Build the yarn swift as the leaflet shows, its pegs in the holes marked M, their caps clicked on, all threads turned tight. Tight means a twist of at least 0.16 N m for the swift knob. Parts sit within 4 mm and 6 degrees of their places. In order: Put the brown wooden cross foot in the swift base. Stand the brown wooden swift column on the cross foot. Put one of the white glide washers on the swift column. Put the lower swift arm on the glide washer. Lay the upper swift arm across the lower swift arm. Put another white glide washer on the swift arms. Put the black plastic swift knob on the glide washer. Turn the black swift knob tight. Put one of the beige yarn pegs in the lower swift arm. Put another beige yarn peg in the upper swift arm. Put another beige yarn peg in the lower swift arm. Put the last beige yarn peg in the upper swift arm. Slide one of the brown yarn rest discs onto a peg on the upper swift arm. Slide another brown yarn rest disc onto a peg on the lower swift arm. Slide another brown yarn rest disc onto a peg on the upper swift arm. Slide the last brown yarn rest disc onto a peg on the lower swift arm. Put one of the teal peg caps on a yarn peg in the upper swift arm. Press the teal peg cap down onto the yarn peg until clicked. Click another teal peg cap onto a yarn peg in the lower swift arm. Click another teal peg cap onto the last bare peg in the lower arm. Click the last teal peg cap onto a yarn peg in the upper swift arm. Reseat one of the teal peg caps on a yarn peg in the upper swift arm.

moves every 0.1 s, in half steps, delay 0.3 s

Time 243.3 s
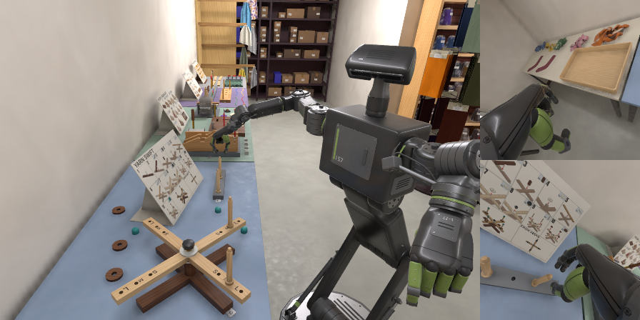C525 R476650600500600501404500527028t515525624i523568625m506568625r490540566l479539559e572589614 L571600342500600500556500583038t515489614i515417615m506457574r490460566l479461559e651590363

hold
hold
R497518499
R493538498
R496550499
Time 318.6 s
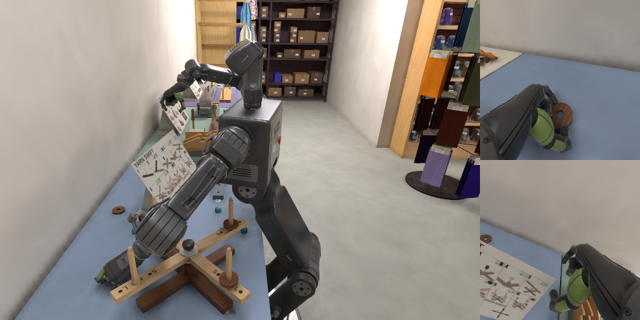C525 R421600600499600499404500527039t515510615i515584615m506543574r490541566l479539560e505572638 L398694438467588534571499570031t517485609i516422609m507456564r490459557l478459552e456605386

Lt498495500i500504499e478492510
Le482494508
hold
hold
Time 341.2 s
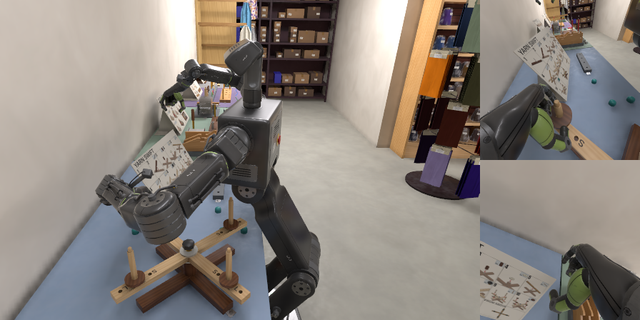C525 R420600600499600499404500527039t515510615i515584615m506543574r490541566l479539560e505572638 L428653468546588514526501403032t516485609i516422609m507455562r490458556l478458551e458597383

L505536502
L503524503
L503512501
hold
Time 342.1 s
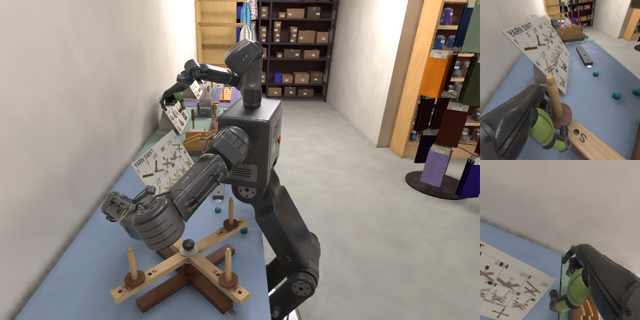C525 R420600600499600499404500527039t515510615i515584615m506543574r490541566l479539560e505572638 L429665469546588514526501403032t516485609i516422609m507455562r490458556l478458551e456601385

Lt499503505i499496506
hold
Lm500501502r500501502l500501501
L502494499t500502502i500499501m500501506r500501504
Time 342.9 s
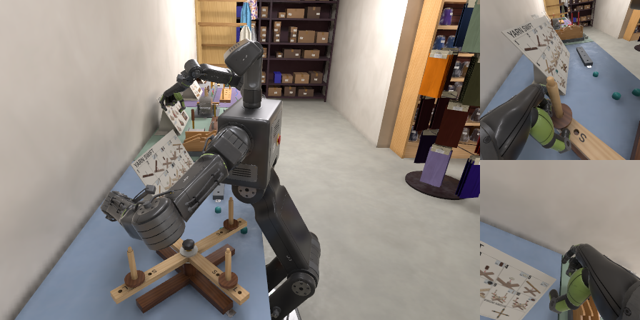C525 R420600600499600499404500527039t515510615i515584615m506543574r490541566l479539560e505572638 L429662469546588514526501403038t515490615i515417615m507456568r490459559l478460553e457600384

L503408501r500500502
L502408499m500500501r500500502l500500502
L502414499
L502422499
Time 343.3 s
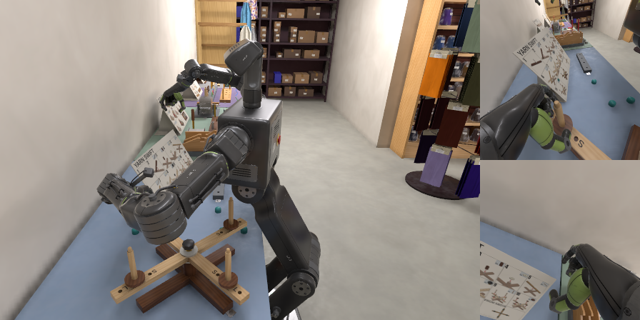C525 R420600600499600499404500527039t515510615i515584615m506543574r490541566l479539560e505572638 L429645469546588514526502403039t516490615i515416615m507456573r490460565l479462558e459594383

L502438499l500499501
L502456499498500501500
L503476501
hold
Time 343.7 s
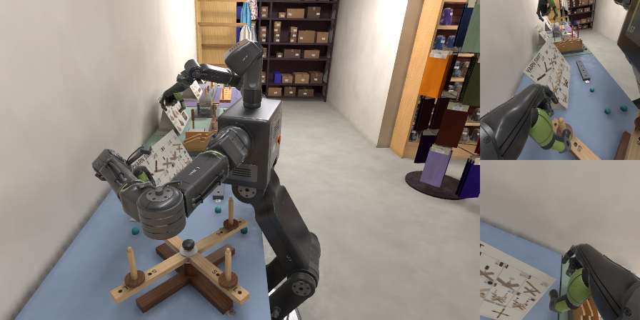C525 R420600600499600499404500527039t515510615i515584615m506543574r490541566l479539560e505572638 L428629469546588514526502403039t516490615i515416615m507456574r490460566l478461559e459592382

hold
hold
Li500499501
Lt500505505i500494506
Lt503512508i500486509
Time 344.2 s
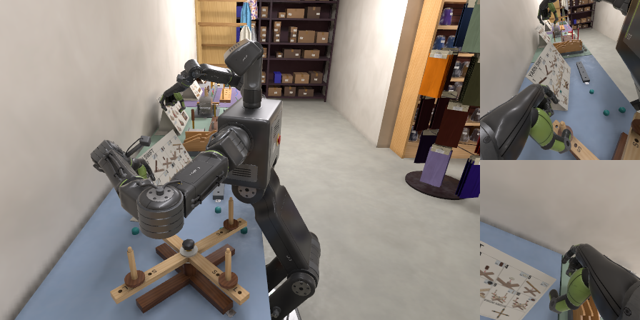C525 R420600600499600499404500527039t515510615i515584615m506543574r490541566l479539560e505572638 L428626469546588513526501403039t516490615i515416616m507456574r490460566l478461559e459592382

Lt496518507i500485507
Lt498515504i501489503
Lt501509501i501492500
Lt502505499
hold
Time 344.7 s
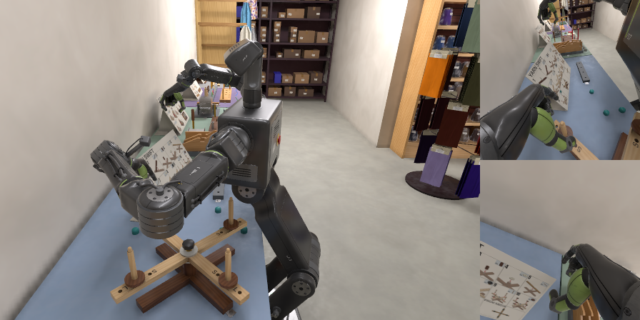C525 R420600600499600499404500527039t515510615i515584615m506543574r490541566l479539560e505572638 L428626469546588513526501403065t514508623i515399624m507456574r490460566l478461559e459592382

hold
L480490515500498500500t499494501i500503501e472510512
L459484533500494500500t499481502i499512501
L442480547500492500500
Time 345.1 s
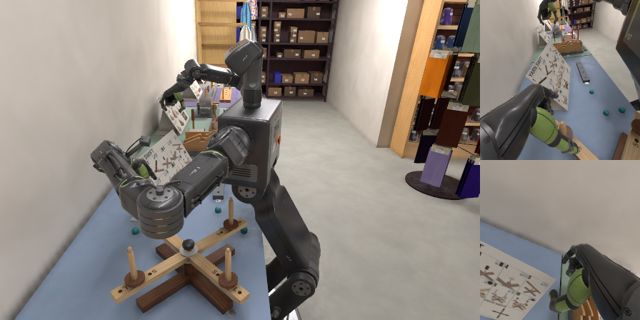C525 R420600600499600499404500527039t515510615i515584615m506543574r490541566l479539560e505572638 L428626469546588513526501403071t516512623i515396624m507456574r490460566l478461559e459592382

L437480551499490503500t500486501i500511500
L438482553496490514500t500488500i500510500
L445486549491490524500t500489500i500511500
L461492539489492529500t500495500i500511500
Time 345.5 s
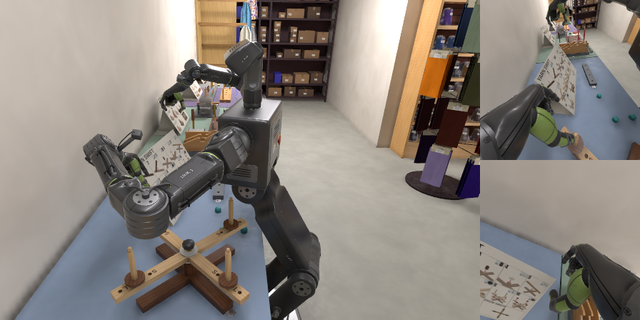C525 R420600600499600499404500527039t515510615i515584615m506543574r490541566l479539560e505572638 L417623478545588516531501405047t515494625i515409626m507456574r490460566l478461559e446597390

L474496528489494529500t500497500i500504500
L478498522490496527500t500498500i500504500
L478502522491496524500
L480508522491496524500i500505499
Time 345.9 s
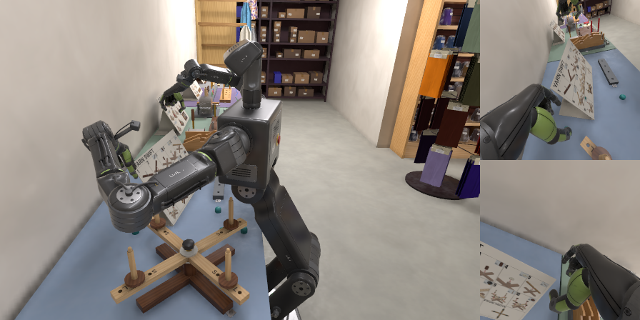C525 R420600600499600499404500527039t515510615i515584615m506543574r490541566l479539560e505572638 L406621487527596511536500407032t515485625i515421626m507456574r490460566l478461559e437598397

L483514518491496522500t501489498i502513498m500500498r500500498l501500498
L483518518491496522500t500499500i501500500m500500501r500500501l501500500
L485522518493496522500i500496501r500500501
L489546512494498515500i499493501r500500501l500500501e496512508
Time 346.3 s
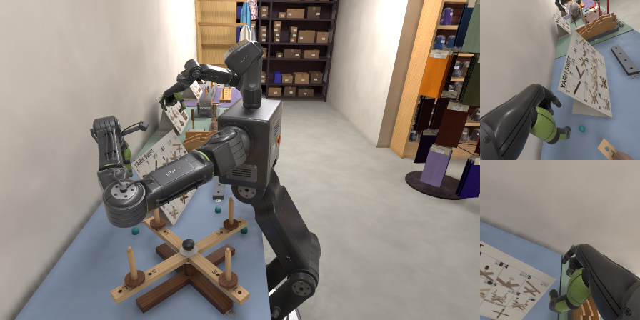C525 R420600600499600499404500527039t515510615i515584615m506543574r490541566l479539560e505572638 L401623491511599504539500408025t515482624i515427625m507456573r490460565l478461559e433599401

L494574506e506520498
L497588503
L500590500
L502588499
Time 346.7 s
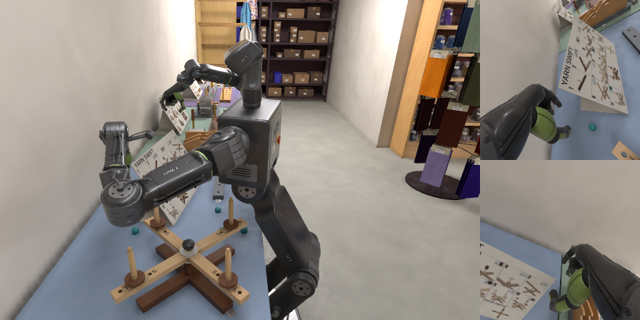C525 R421600600499600499404500527039t515510615i515584615m506543574r490541566l479539560e505572638 L397634494500600500540500409027t515482625i515424626m507456575r490460566l479461559e432601403

L502586499502498499500
L502586499
L502580499
L502566499
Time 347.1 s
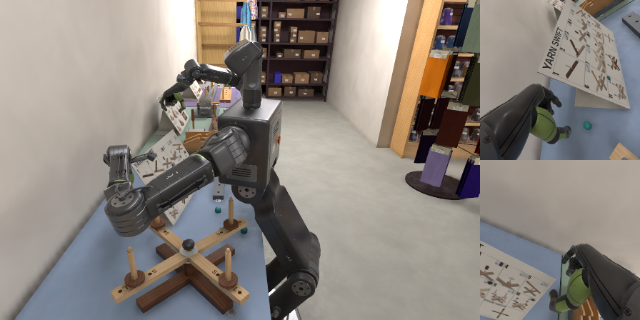C525 R420600600499600499404500527039t515510615i515584615m506543574r490541566l479539560e505572638 L397654494501600500541500409028t515482625i515424626m507456575r490460566l479461559e434608402

L502546499
L502524499
hold
hold
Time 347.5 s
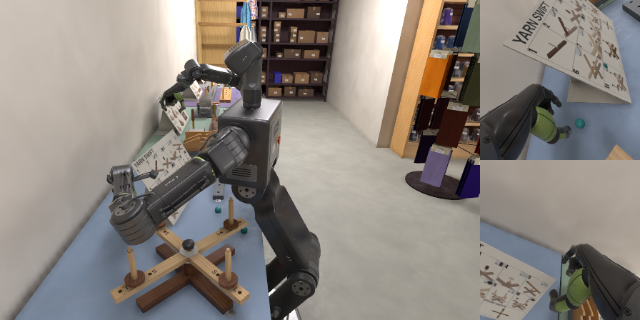C525 R420600600499600499404500527039t515510615i515584615m506543574r490541566l479539560e505572638 L397668494501600500541500409028t515482625i515424626m507456575r490460566l479461559e436614403

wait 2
Le497494499
Le491480499
Le489470498
Le487464498
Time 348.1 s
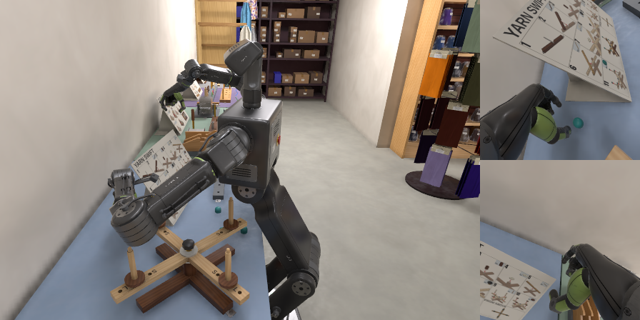C525 R420600600499600499404500527039t515510615i515584615m506543574r490541566l479539560e505572638 L397669494501600500541500409028t515482625i515424626m507456575r490460566l479461559e436614403

Le487466500
Le488470502
Le488468502
hold
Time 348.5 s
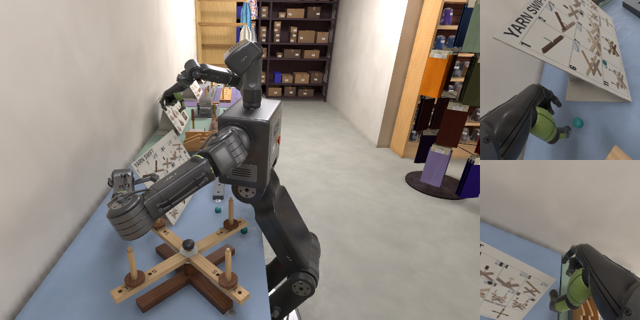C525 R420600600499600499404500527039t515510615i515584615m506543574r490541566l479539560e505572638 L397669494500600500541500409028t515482625i515424626m507456575r490460566l479461559e433607403

L504498499
hold
hold
hold
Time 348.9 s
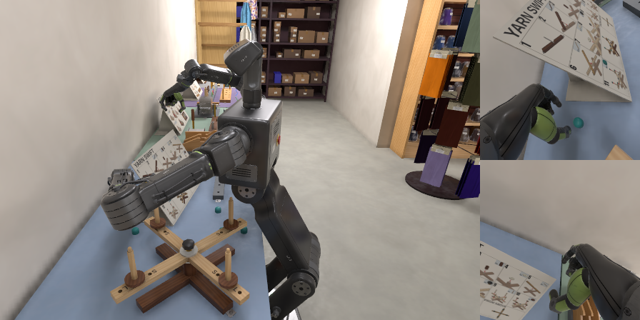C525 R420600600499600499404500527039t515510615i515584615m506543574r490541566l479539560e505572638 L397669494500600500541500409028t515482625i515424626m507456575r490460566l479461559e432603403

L499520498e496502506
L499540498
L499552498
L501556496
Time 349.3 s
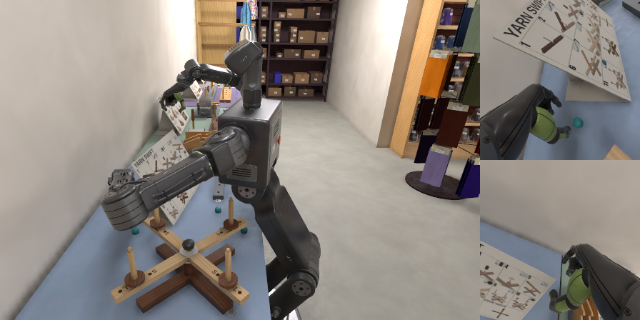C525 R421600600499600499404500527039t515510615i515584615m506543574r490541566l479539560e505572638 L397671494501600500541500409028t515482625i515424626m507456575r490460566l479461559e432603403

L501556496
L502552499
L502540499
L502528499499500503500
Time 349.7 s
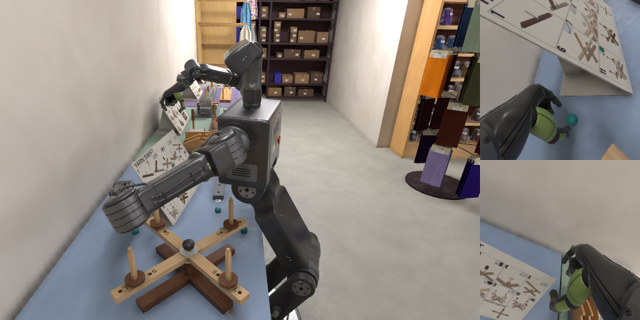C525 R420600600499600499404500527039t515510615i515584615m506543574r490541566l479539560e505572638 L397683494501600500541500409028t515482625i515424626m507456575r490460566l479461559e432608405

L502514499
hold
hold
hold
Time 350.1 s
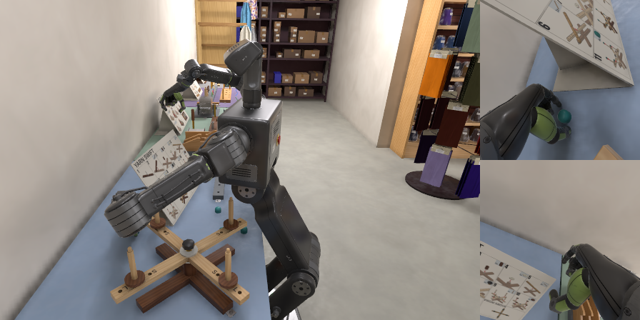C525 R420600600499600499404500527039t515510615i515584615m506543574r490541566l479539560e505572638 L397690494500600500541500409028t515482625i515424626m507456575r490460566l479461559e431611407

hold
Lt500493500i500506500
hold
Lt500493500i500506500
Lt500494500i500506500
Lt500495500i500506500
Lt500495500i500506500
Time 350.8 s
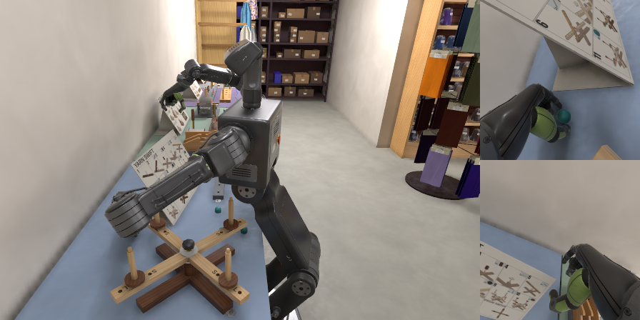C525 R420600600499600499404500527039t515510615i515584615m506543574r490541566l479539560e505572638 L397690494500600500541500409019t515477625i515429626m507456575r490460566l479461559e432611407

Lt500499499i500502499
Lt501494498i501506498m500500499r500500499
Lt501490497i501510497m500500497r500500497l500500497
Lt501487497i501512497l501500497
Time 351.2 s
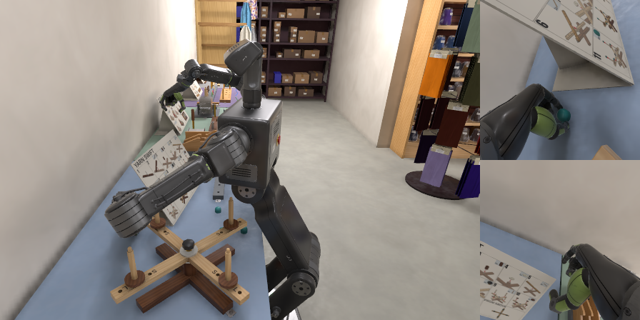C525 R420600600499600499404500527039t515510615i515584615m506543574r490541566l479539560e505572638 L397690494500600500541500409013t515473625i515433626m507456575r490460566l479461559e432611407

Lt501488497m500500497r500500497
Lm500500497r500500497l501499498
Li502511497m500500497l501500498
Lm500500497r500500497l500500498
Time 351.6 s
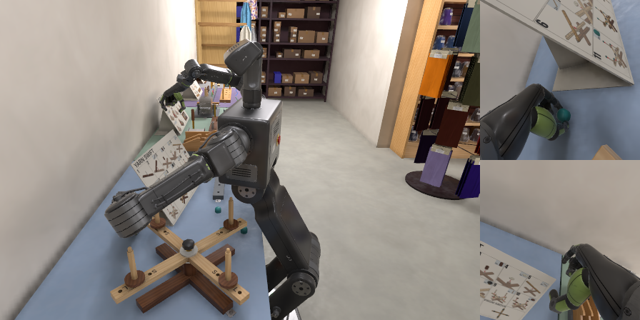C525 R420600600499600499404500527039t515510615i515584615m506543574r490541566l479539560e505572638 L397690494500600500541500409012t515472624i515434625m507456572r490460563l479461557e432611407

Lm500500497r500500497l500500498
L500482500
L502456499m500500497r500499497l500499498
L502426495
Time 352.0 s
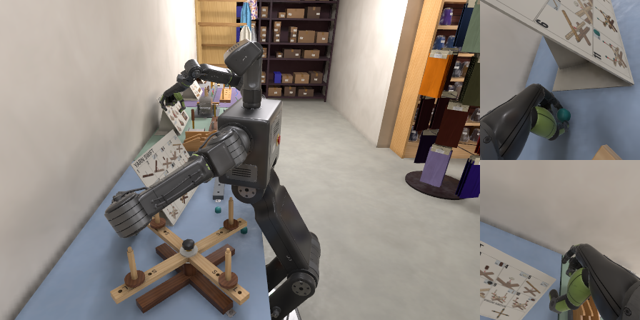C525 R420600600499600499404500527039t515510615i515584615m506543574r490541566l479539560e505572638 L397690494500600500541500409012t515472624i515434625m507456568r490460560l479460554e432611407

L505402490m500500497l500499498e505452477
L510394473e517444464
L522402446m500499498r500499499l500499499
L530418420499498498500
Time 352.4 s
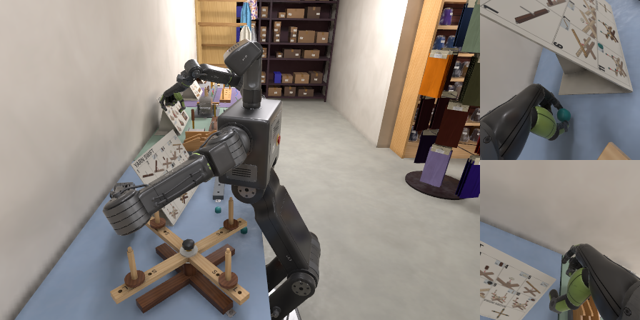C525 R420600600499600499404500527039t515510615i515584615m506543574r490541566l479539560e505572638 L397676493499600500541500409012t515472624i515434625m507456565r490459557l478459552e432605403

L534436402499496498500
L536446395r499498499
L538448394500498500500
L536448395499496498500
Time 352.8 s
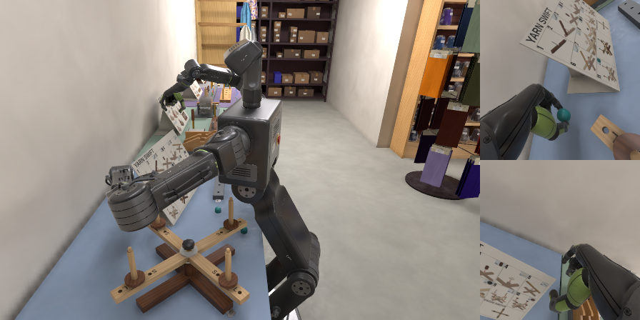C525 R420600600499600499404500527039t515510615i515584615m506543574r490541566l479539560e505572638 L402658477500600500543500410012t515472624i515434625m507455563r490458556l478458551e446595390

L536450395499496498500
L536450395
L536448395499498498500e610486481
L536448395499496498500e606498489
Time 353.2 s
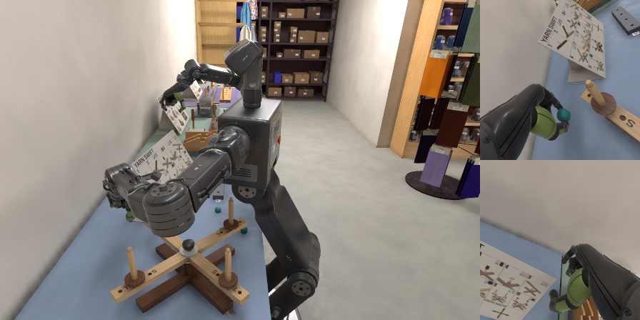C525 R421600600499600499404500527039t515510615i515584615m506543574r490541566l479539560e505572638 L410647455499600500545500411012t515472624i515434625m507455563r490457556l478458551e470587379

L536448395500496500500e597502498
L536448395500496500500e586498504
L536450395499496498500
L532452402
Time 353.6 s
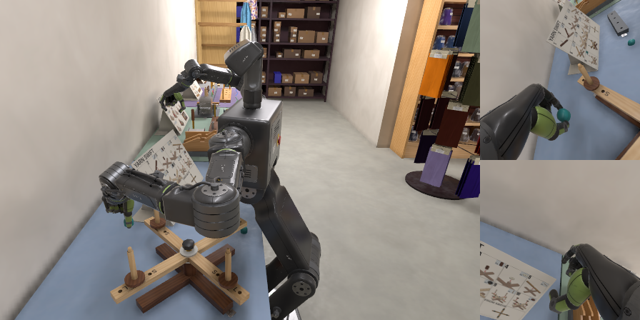C525 R420600600499600499404500527039t515510615i515584615m506543574r490541566l479539560e505572638 L417636432499600500547500412012t515472624i515434625m507455563r490457556l478458551e493586376

L529458412499498498500
L522476433
L512502460499498498500
L504514482
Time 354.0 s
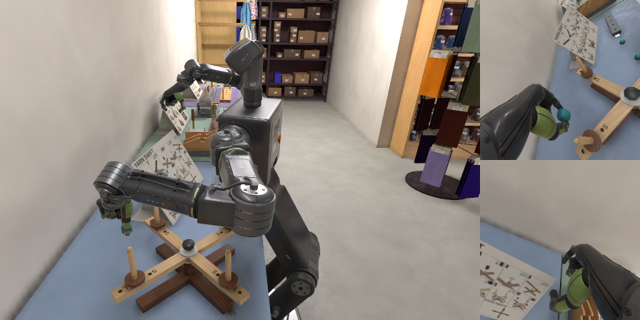C525 R421600600499600499404500527039t515510615i515584615m506543574r490541566l479539560e505572638 L425626412499600500549500413012t515472624i515434625m507455563r490457556l478458551e507586378

L502508493
hold
hold
Re497510499 L504510499e504516501
